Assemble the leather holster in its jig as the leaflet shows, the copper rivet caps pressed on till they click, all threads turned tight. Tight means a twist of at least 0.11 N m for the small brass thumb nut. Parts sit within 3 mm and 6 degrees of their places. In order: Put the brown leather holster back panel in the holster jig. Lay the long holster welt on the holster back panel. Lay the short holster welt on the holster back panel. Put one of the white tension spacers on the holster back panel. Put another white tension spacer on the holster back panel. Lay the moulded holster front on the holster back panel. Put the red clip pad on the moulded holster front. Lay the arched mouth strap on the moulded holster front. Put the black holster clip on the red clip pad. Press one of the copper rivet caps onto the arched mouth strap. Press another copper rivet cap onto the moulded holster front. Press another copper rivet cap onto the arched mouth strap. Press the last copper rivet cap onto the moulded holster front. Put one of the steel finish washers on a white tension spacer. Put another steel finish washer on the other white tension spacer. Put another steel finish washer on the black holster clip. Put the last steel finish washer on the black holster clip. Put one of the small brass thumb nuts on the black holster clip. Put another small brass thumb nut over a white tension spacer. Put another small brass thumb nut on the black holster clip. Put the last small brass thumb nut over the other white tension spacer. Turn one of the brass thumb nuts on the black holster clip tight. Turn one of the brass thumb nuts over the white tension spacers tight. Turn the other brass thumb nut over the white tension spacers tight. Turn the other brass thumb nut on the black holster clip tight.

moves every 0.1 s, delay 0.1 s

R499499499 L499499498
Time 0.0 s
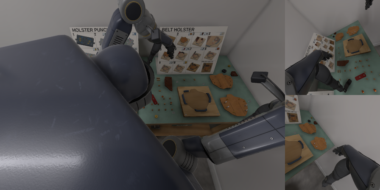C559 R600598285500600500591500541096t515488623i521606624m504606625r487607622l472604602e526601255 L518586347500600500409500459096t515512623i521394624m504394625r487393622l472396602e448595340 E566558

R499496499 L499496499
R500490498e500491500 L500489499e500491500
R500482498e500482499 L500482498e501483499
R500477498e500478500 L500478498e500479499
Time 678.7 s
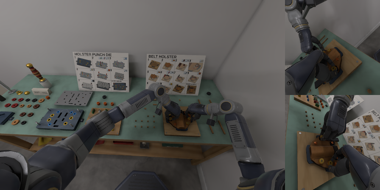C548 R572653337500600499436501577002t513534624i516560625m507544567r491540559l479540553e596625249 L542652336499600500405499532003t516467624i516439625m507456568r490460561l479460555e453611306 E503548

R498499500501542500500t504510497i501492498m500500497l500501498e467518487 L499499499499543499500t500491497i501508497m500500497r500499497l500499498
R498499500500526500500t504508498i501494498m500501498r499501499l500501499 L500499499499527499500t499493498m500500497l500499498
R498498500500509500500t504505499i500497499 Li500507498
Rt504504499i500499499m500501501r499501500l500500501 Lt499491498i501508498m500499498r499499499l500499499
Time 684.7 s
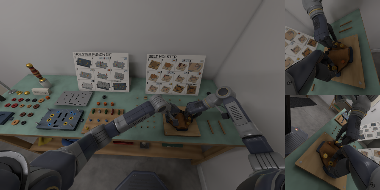C548 R572653337500600499401500513004t515532623i516560624m506544572r490540563l479539558e606611266 L542652336499600500409499459003t515466624i515438624m507456569r490460561l479460555e450622295 E503548

R498499500500551500500t502511497m500500497r500500497 L499500499500552500500m500500497r500499497l500500498
R498499500500552500500m500500497l500501498 L499500499499553499500i502510497m500500497l500500498
R498499499500550500500m500500497r500500497l500500498 L499499499499550499500
R497499499501546500500m500500497l500500498 L499500499500547500500m500499498r500499498l500499498
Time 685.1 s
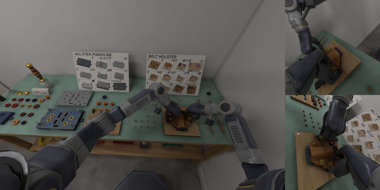C548 R572653338500600499439500579004t514532624i516560624m506544568r490540560l479540555e598623248 L542652336499600500407500536003t515465624i516438625m507456565r490459558l479460553e454611305 E503548

R498498499501539499500t503511497m500500497r500501497l500501498e472518489 L500499499500539500500
R498498500500522499500 L500499499500522499500
Rm500500497l500501498 Lm500499499r499499499l500499499
Rm500501498r500501499
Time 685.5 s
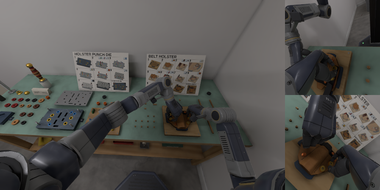C548 R572653338500600500481500598004t514533624i516560624m507544565r490541557l478541552e587631241 L542652336500600500433500574004t515466624i516438624m507455564r490458556l478459551e469599310 E503548

hold
Rt502507498i501495498 Lt501493498i501506499
R498500498500499500500t500502500i500499500m500499501 L499499499500499500500t500498500i500501500
R498500498500493500500t500499500i500501500r500499500l500500501 L499500499500493500500t500501500i500499500
R498500499500475500500t500498500i500501500 L498500499500476500500t500502500i500498500
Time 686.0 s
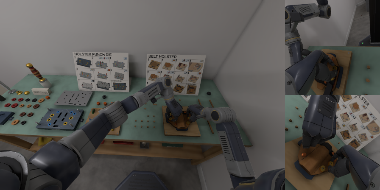C548 R572653338500600500480500598005t514532624i516561624m507544563r490542557l478541551e587631241 L543652336500600500432500574005t516466624i516438625m507455563r490458556l478458551e469599310 E503548

R499500499500460499500 L498500499500461500500
R500499499500454500500 L499500499500454500500
R500499499500451500500 L499499499500451500500
R501499499500450500500 L499499498500450500500t500501500m500501501r500500501l500501501
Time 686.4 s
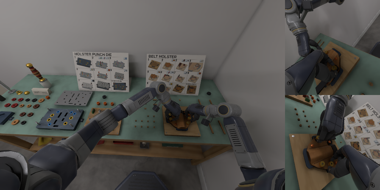C548 R572653337500600499434501575007t514530624i516562624m507544564r490541557l478541552e599623247 L542652336499600500405500530008t515468624i516436625m507455563r490458556l478458551e456611305 E503548

R500499500500450501500 L499499498500450500500t500502500i500501500r500501501
R500499500500450501500t501500501i499503501m500500510r500499509l501498508e511470545 L500499498500450500500t499499500i499503500m499502511r500502510l501503509
R500499499501450500500t502504500i500499500l501498507 L500499499500450500500t500496499i499501499m499501510l501502508
R500499499501453500500t502509498i501493498m500500505r499501504l501499503 L500499498501453500500t500499500i499500500
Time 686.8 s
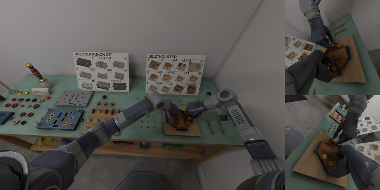C548 R572653338500600499400500508008t514530624i515563625m507543566r491540559l478540554e607611264 L542652336500600499410499456007t515469624i516437625m507456566r490459559l478460553e450621296 E503548

R499499499500485500500t502513496i502488496m500500497r500501498l500500498 L499499498501485500500t501498500i500501500e505501499
R498499499500526500500m500500497r500500497l501500497e503511479 L499500499500525501500t501493498i501506499m500500499r500500499l501500499
R499499499500546500500m500500497r500500497 L498500500500545501500t501488497i502511497m500500497r500500497l501500497
R499499498500550500500t501510497i501491498m500500497r500500497l501501498 L499500499500550500500i502511497
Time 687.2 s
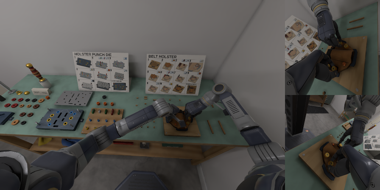C548 R572653337500600500401500488003t515534624i516561624m507543570r490540562l479539556e607608269 L542652336500600500421500439005t516468624i516438625m506457573r490460565l478461559e451622294 E503548

R498499499500550500500l500500498 L499500500500551500500t500489497m500500497r500500497l501500497
R498499499500550500500m500500497r500501497l500500498e484525461 L499499500500551500500i501511497m500500497r500500497
R498499499500550500500t501508498i501493498r500500498l500500498 L499499500499551499500t500491497i501508497
R498499500500548500500t501503499i501497499m499500500r499500500l500501500 L499499500499549499500t500497499i500503499m500500501r500500501
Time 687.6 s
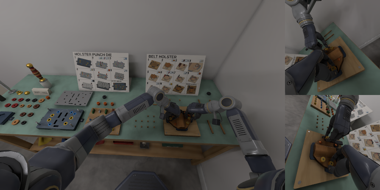C548 R572653338500600500420500561003t515533624i516561625m507543567r490540559l479540554e602620250 L542652336499600501400499510003t516466624i516440625m506456569r490460561l479461555e451614304 E503548

R498499500500545499500t500499500i500501500m500500502r500500502l500500501 L499499500500547499500t499501500i500499500l500500501
R499499499500530499500t501499500i500503500 L500499500500532499500t499502500i500498500m500500502
R499499499500495500500t501499500 L500499499499496500500t499502500i500498500l500500501
R499500499500467499500 L499498498499467500500
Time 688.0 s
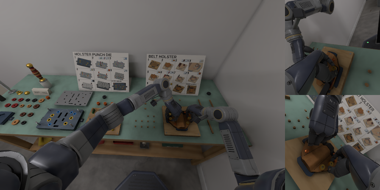C548 R572653338499600500471500596006t514531624i516562625m507543567r490541560l479540554e590629242 L542652337500600501426500567006t516468624i516438625m506457570r490460562l479461556e465602310 E503548

R499500499500454499500i499500500 L499499498500455500500i500499500
R499500499500449500500i500499500 L499499498500451500500t500501500e473534477
R500499499500449501500t500499500i499500500m500500501r500500501l501500502 L499498498500449499500t500502500r500500501
R500498499500449501500i500501500 L500498499500449499500m500500502r500500502l500500502
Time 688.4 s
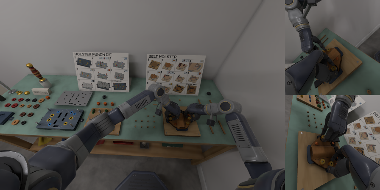C548 R572653337501600500420501561007t515531624i515563625m507543568r491541560l479540554e603619250 L542652336499600500401499511007t516469624i516436625m506456571r490460562l479461556e453615303 E503548

R500498500500449500500i500500501m499500506r500500506l500499505e510470547 L500499499500450500500t499498500i499502500m500500504r500500503l500500503
R500499500500450500500t500505499i500497499m499500505r499500504 L500500498500450501500m500500503r500500503
R499499499500455501500t500502500i500497500m499500505r499500504 L499499498500454500500t499499500i499499500
R499499499500490500500t500503499i500497499m500500501r500500501e499493511 L499499499501489500500t500495499i500503499m500500499r500500499
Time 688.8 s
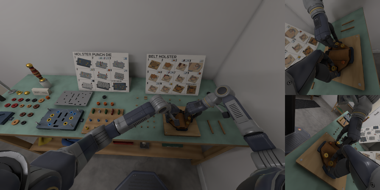C548 R572653338500600500401500487007t515531624i515563625m506543572r490540565l479539559e607607270 L542652336500600499421500439007t515469624i516437625m506457574r490460565l479461559e451623294 E503548

R499499499500530499500t500507498i501493498m500501498r500500498l500501498 L499500499501530501500t501491498i501508498m500500497r500500497l501500498
R499500498500548500500t501512497i502489497m500500497r500500497l501500497 L499500499500548501500t501488497i502511497
R499499499501551500500t502511497m500500497r500500497l501501497e496526454 L499500499500551500500m500500497r500500497l501499497
R499499499501551500500m500500497r500500497l501501497 L499500499500551500500t500490497i502511497m500500497r500500497
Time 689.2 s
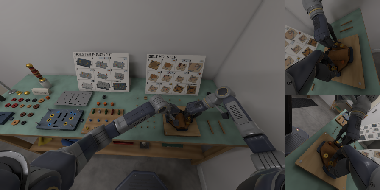C548 R572653337500600499401500511004t514533623i516560624m506544572r490540564l479539558e607611263 L542652336500600500409500458003t516466624i516439625m506456572r490460564l479461558e450622296 E503548

R499499499500551500500t504511497i501490497m500500497r500500497 L499499499499552500500m500500497r500500497l501500498
R498499499500551500500t502507498i500494498m500500499r500500499l500500499 L499499499499552500500t500493498i501507498m500500499r500500499l500500499
R498499499500548500500t500502500i500499500m500500501r500500501l500499501 L500499499500549499500t500498500i500502500m500500501r500500501l500500501
R498499499500545500500t500499500i500501500m500500502r500500502e472521484 L499500499500545499500t500501500i500499500m500500502
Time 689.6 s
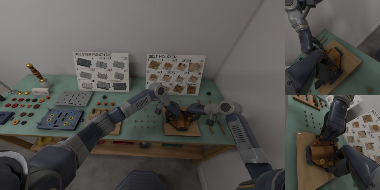C548 R572653337500600500437500578004t514533623i516560625m506543569r490540561l479540555e599623245 L542652336499600500406499535003t516466624i516439625m506456568r490460561l479460555e456610306 E503548

R498499500500521500500t500498500i500503500 L499499499500521499500t500502500i500497500
R499499499500484500500i500502500 L499499499500484500500
R499500499500461499500 L499500500500461500500
R499500499500453499500t501500500i500501500l500500501 L498500499500454500500i500501500
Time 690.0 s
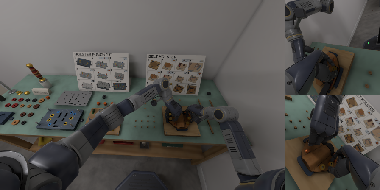C548 R572653338499600500459500591007t513531624i516562625m506544571r490540562l479539556e595626242 L542652336500600500418500557007t516469624i516437625m506456570r490460562l479460556e462605309 E503548

R500500499500451500500t501499500i500501500m500500501r500500501 L499499499500451500500t500502500i500501500m500500501r500500501l500500501
R500499499500450501500l500500501 L500499499500450500500i499500500
R500498499500450501500i500501500m500500501r500500501l500500501 L499499499500450500500r500500501
R499499500500450500500t501499500i499502500m500500503r500500503l500500503e507472548 L499499498500450500500t499499500i499499500m500500503r500500503l500501503
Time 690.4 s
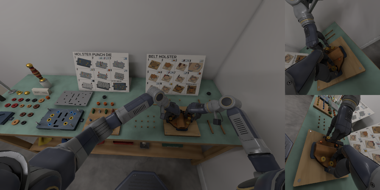C548 R572653338500600500408500540008t514530624i516563625m506544571r490540563l479539557e606614255 L543652336499600500401499487008t516470624i516437625m506456571r490460563l479460557e450618300 E503548

R499499500500450500500t502504500i500497500m500500502r500500502l501500502 L499499498501450500500t499494499i500504499m500500502r500500502l500500502
R499499499500460500500t501503501i499498501m500500502r500500502 L499499499501459500500t499499500i500499500m500500502r500500502l500500502
R499499499500497500500t501500501i500499501e500497504 L499500499500496500500t500496499i501504499r500499500l501500500
R499499499500533500500t500504499i500497499e505514470 L499500499500533501500t501493498i501508498m500500497r500500498l501500497
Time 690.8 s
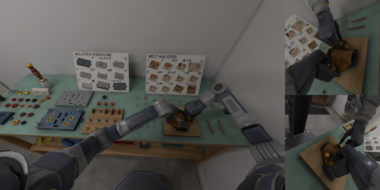C548 R572653338500600500404500471006t515532624i516563625m506543574r490540566l479539559e607604274 L542652336501600500433500426006t515468624i515437625m507457573r490460565l478461559e453624293 E503548

R499499498500548500500t501511497i502489497m500500497r500500497l500500498 L499500499500548501500t501489497i501511497r500500497
R499499499500550500500i501490497 L499499500500551500500m500500497r500500497
R499499499501550500500t502511497i501490497m500500497r500500497l501500497e490525457 L498499500500551499500m500500497r500500497l500500498
R499499499501550499500t503510497i501492497m500500497r500500497 L499499501500551499500t499490497i501509498m500500497r500500497l500500498
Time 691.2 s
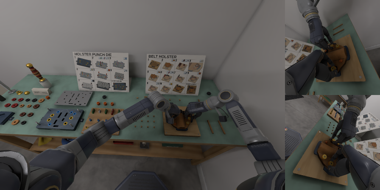C548 R572653338500600499405500532004t514533624i516560625m506544572r490540564l479539558e607613258 L542652336499600500402499478003t516466624i516439624m507457570r490460563l479461557e450619299 E503548

R498499499500549500500t503507498i501494498m500500497r500500497l501500498 L499499501500550499500m500500497r500500497l501499498
R498499500500547500500t503506499i501495499m500500497r500500497l500500498 L500499500499548499500m500500497r500500497l501499498
R498499500500545500500m500500497r500500497l500500498 L500499500499546500500i502510497m500500497l500499498
R498498500500533500500t503508498m500500497r500501498l500501498 L500499500500533499500m500500497r500499498l500500498
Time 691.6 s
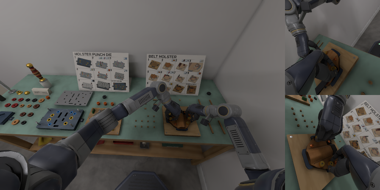C548 R572653338500600500452500588004t514533624i516560625m507544568r490540561l479539555e598624243 L542652336499600500414499550003t517466624i516439625m507456567r490460559l479460554e460606308 E503548

R498499499500514500500t503506499i500496499 L500499499500515499500
R498499499500503500500t503505499i500498499r499502500l500501500 Lt498491497i501508497m500499498r499499499l500499498
Rt503504499i500499499m500500501r499501501l500500501 Lr499499499
Rt502503499m500500502 Lt498492498i501507498
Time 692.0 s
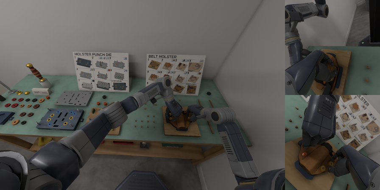C548 R572653338499600500481499598005t514532624i516561625m507544566r490541559l479540553e591628241 L542652336500600500432499574003t517466624i516440625m507456564r490459557l479459552e469599310 E503548

Rt501501500i500499500m500500501 Lt499496499i500503499
R498500499500499500500t499500500i500500501m500500499r501500499l500500499 L500499499500499499500t501500500i500500501m500501501r501501501l500501501
R499500499500486499500t500499500i500501500 L500499499500487499500t500501500i500499500
R499501499499468499500t500498500i500503500 L499500499500469500500t500502500i500498500e468523495
R500500499500457500500t500496500i500504500 L499500499500457500500
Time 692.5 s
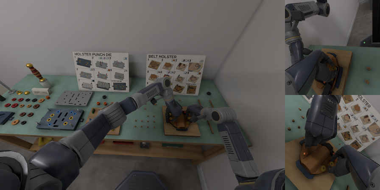C548 R572653338500600500472500596006t514531625i516562626m507544566r491541559l478540553e594627241 L543652336500600500426500568005t517468624i516438625m507456564r491459557l478459552e466602310 E503548

R500499499500453501500 L499499499500453500500
R500499499500451501500 L499499499500451499500
R500499499500451500500m500500502r499499502l500500501 L499499498500451499500
R500499499501452500500i499500500l500500502 L499498498499452499500
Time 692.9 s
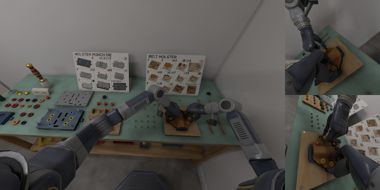C548 R572653338500600499417500555012t514527625i516565626m507544566r491541559l478540553e606616252 L542652336499600500400499504008t517469624i516436625m507456564r491460558l478460552e451615303 E503548

R500499500500452501500t501503499i499498499m499500508r499499507l501499506e505474546 L499498499500452500500t499499500m499500510r499500508l501501508
R499499500500451500500t501508498i500494498m499500506r500500505 L499500499500451501500t499494499i500505499m499500509r499500507l501501506
R499499499501460500500t501504500i500496500m500500505r500500504 L500500499500460500500t500490497i501509497m500500504r499499502l500500502
R499499499500497500500t500502500i500498500l500500501e500497504 L499499499501496500500t500489497i501511497m500500497r500500497l500500498e501499502
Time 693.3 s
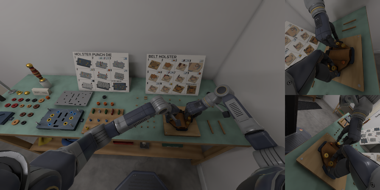C548 R572653338500600500401500483008t515530624i515563625m506543572r490540565l479539558e608605271 L542652336500600499424500435005t516467624i516437625m506457571r490460564l479461558e451622295 E503548

R499499499500533499500t501506498i501494498m500500498r500500498l500500498e505513471 L499499499501532501500t501489497i501510497r500500497l501500498
R499500498500547500500t501510497i502490497m500500497r500500497 L498499500500547501500m500500497r500500497l501499498
R499499499500549500500m500500497r500500497l501500497 L498499500500549500500m500500497l501499498
R499499499500549500500t502510497i501491497m500500497r500500497e493523458 L499500500500550499500m500500497r500499497l500500498
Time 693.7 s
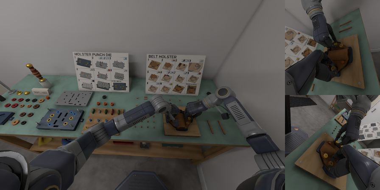C548 R572653337500600500401500512004t515533623i516560624m506543572r490540564l479539557e609609263 L542652336499600500409499459003t516466624i516439624m506457568r490459561l479460555e449620298 E503548

R499499499500549500500t502511497i501490497m500500497r500500497l501501498 L499499501499550499500t500489497i502510497m500500497l500500498
R498499499500549500500t502508498i501493498m500500498r500500498l500500499 L499499501499550499500t499492498i501507498
R498499499501547500500t500502500i500498500m500500501r500500501l500500501 L500499500500549499500t499498499i500502499m500500501r500500501l500500501
R498499499500545500500t500499500i500501500m500500502 L500499500500547499500t500501500i500499500
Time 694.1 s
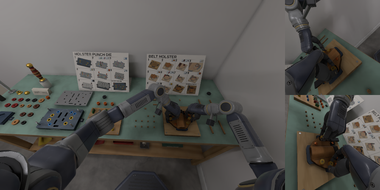C548 R572653338500600499436500577004t514533624i516560625m506544568r490540561l479540555e603619246 L542652336499600500405499532003t517466624i516439625m506457565r490459558l479460553e455609307 E503548

R498499500500524500500t500498500i500502500 L500499499499525499500t500502500i500498500m500500502
R499500500500488499500 L500498498499488499500i500498500
R499500498500463499500 L499499499500464500500i500499500
R499499498500454500500t501500500 L498499498500455500500i500501500e467533482
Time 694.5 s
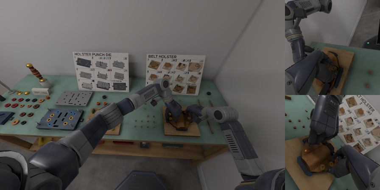C548 R572653338500600500461500592007t514530624i516562625m507544570r490540562l479539556e598624242 L542652336500600500419500558007t517469624i516437625m507457567r490459559l478460554e461604309 E503548

R500499499500451500500i500501500m500500501r500500501l500500501 L499499498500451500500
R500499500500450500500i500501500 L500498499500449500500
R500499500500450501500 L500498499500450500500
R499499499500450501500i499502500m500500503r500500503l500500503e505473548 L499499499500450500500t498501500i499500500m500500508r500501507l500501506
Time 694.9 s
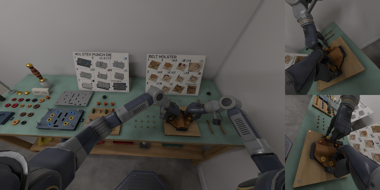C548 R572653338501600500409501542008t514530624i516563625m507544571r490540563l479539557e608612255 L542652336499600500401499489006t517468624i516437625m507457567r490459559l478460554e450617301 E503548

R499499499500450500500t501504499i500497499m500500502r500500502l500500502 L499500499501450500500t499496499i500502500m500500507r500501506l501501505e512516481
R500499499500457500500t501500500i499500500m500500502r500500502l500500502 L499500498501457500500t499491498i501507498m500499502r500500502l501500501
R499499499500493500500t501503500i500498500l501500500 L499500498500492500500t501488497i502511497m500500497r500500497
R499499499500531499500t501508498i501493498m500500497r500501498l500500498 L499500499500530501500t501490497l501500497
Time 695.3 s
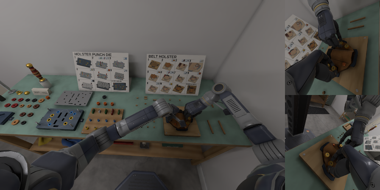C548 R572653337499600500404499471007t515531624i516563625m507543573r490540565l479539559e608602274 L542652336501600500433500426004t515466624i516438625m507457573r490460565l479461558e453624293 E503548

R499499498500547499500t501511497i501491497r500500497l501500497e504521456 L499499499501547501500t501490497m500500497r500500497l500500498
R499499499501550500500m500500497r500500497 L499499499500551500500m500500497r500500497l500500498
R498499499501550500500i501492498m500500497r500500497l501500498 L499500500500551500500m500500497l500500498
R498499499500550500500t502510497m500500497r500500497l500500498e489522461 L499500500500551500500t500490497i501510497m500500497r500499497l500499498
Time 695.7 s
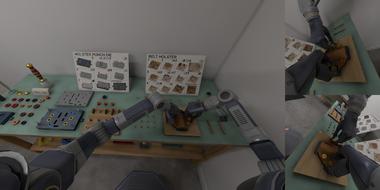C548 R572653338500600500405500530004t514533623i516560624m507544571r490540563l479539557e609610258 L542652336499600500403499476003t516466624i516439625m507457568r490460560l479461555e449619299 E503548

R498499500500550500500t502507498i501495499m500500498r500500498 L499499500499551499500t500493498i501507498r500500498
R498499500500547500500t501502499i500499499m500500501r500500501l500500501 L499499499499548499500t500498500i500502500m500500501r500500501l500500501
R497499500501545500500t501499500i500501500m500500502 L500499499499546500500t500501500i500499500m500500502
R498499499501524500500m500500502 L500499499499525500500t500502500i500498500
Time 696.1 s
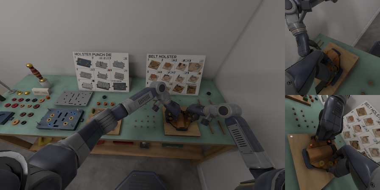C548 R572653338500600499451501587005t513532623i516560624m507544568r490540561l479539555e602620243 L542652336500600501413499549003t516466624i516438625m507457566r490460558l479460553e459607308 E503548

R498499499500488500500r500500501 L500499498500488499500
R499500499499463499500i500501500 L498500499500463500500
R499500499500453499500 L498499498500453500500i500501500
R500499499500449500500t500502500 L499499498500450500500t499502500i500500501m500500502r500500502l500500501e474534475
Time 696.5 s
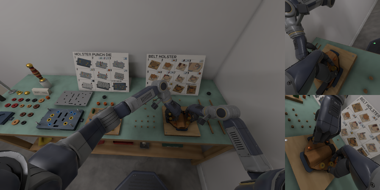C548 R572653338500600499446500584007t514531624i516561624m507544570r491540563l479539557e603619244 L542652336499600500410499544007t516468624i516437625m507457567r490460560l478460555e458608307 E503548

R501499499500448500500 L500499499500449499500i499500500l500500502
R500499500500449501500 L500498500500449500500i500500499m500500502
R499499500500450501500t500501500i499501501m499500504r500500503l500500503 L499499499500449500500t500499500i500502500m499500505r500500505l501501504
R499499499500450500500t501505499i500497500m499500502r500500502l500500502e497474549 L499499499501450500500t500494499i501506499m499500504r500500503l501501502
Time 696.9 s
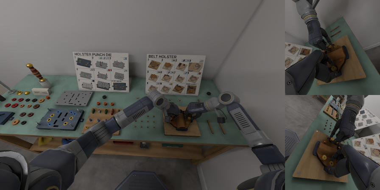C548 R572653338500600500402500522006t515532624i516562624m507544570r491540563l479539557e610608261 L542652336500600499405499469008t515470624i515436625m507457569r491460562l478460556e450621297 E503548

R499499499500460500500t501510497i501492497m500500498r499501498l500501498 L499499498501460500500t500498501i500501501m500500504r500500503l500500502
R499499499500498500500t501511497i501490497r500500497l501500497 L499500499500497500500t500499500i500501500m500500501l500500501
R499499499500535500500t500511497i501490497m500500497r500500497l501500498e506516468 L499500499500535501500t500494498i500505498m500500499r499500499l500500499
R499499498500549500500m500500497r500500497l500500498 L498499499501549501500t500490496i501510496m500500497r500500497l501500497
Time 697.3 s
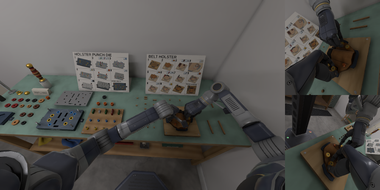C548 R572653337500600500403500478004t516533624i516561624m506544570r490541562l479540556e609602272 L543652336501600499428500430006t516468624i516437626m506457574r491460566l479461559e453625291 E503548

R499499499500550500500t500506499i501494499m500500497l500500498 L498499500500551500500t500490497m500500497r500500497
R499499500500551499500t501505499i501496499m500500497r500500497l500500498e494521456 L499499501500552500500m500500497r500500497l501499497
R499499500500552499500t502506498i501494498m500500497r500501497l500501498 L499499501500553499500i501510497m500500497r500500497
R499499500500551500500t502508497i501492497m500500497l500501498 L499498501499552499500t499491497m500500497r500500497l500500498
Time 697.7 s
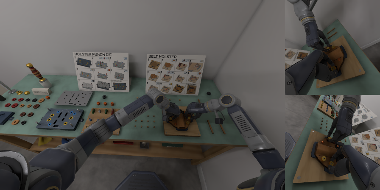C548 R572653338500600499414501551004t515534624i516562625m507544567r490540559l479540554e609612253 L542652336499600500400499499003t517466623i516439624m506457571r490460562l479461556e451617301 E503548

R499499499501548500500t501510497i501491497l500501498 L500498501499549499500m500500497r500500497l500500498
R499499499501544500500i501491497m500501498r499501499 L500499500500545499500
R499498500500529500500t501511497l500501499 L500498499500530499500m500500497r500499498l500499498
R499498500500511500500i501491497r500501499
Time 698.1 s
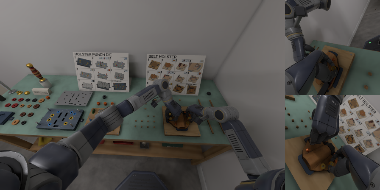C548 R572653338499600500471500596003t515534624i516561624m507544563r490541557l478541551e599623241 L542653336499600500425499566003t517466623i516439625m507457567r491460559l479460553e466603309 E503548

Rt502509497i501492498r500501499 L499498499t498490497i502510497m500500497r499499498
Rt502511497
Ri501491498 L500498499500501500500t497490497m500499498r500499499l500499499
Rt502508498i500494498 Lt498492498i501508498m500499499r500499499
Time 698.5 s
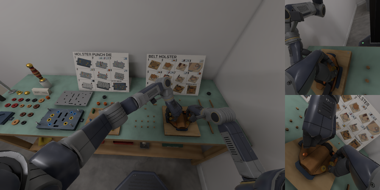C548 R572653338499600500480500598004t515534624i516561625m507545563r490543556l478542551e597624240 L542652336500600500432500573003t517466623i516440624m507457564r490459557l479459552e469600310 E503548

R500500499t501503499i500498499 Lt499496499i500503499
R501500499500498499500t500499500i500501500 L500499500500498499500t501500500i500499500m500501501r500501500l500501501
R501500499500484499500t499498500i500502500 L500499500500484500500t501501500i500498500
R500500499500467500500i500502500 L500499500500467500500t500501500
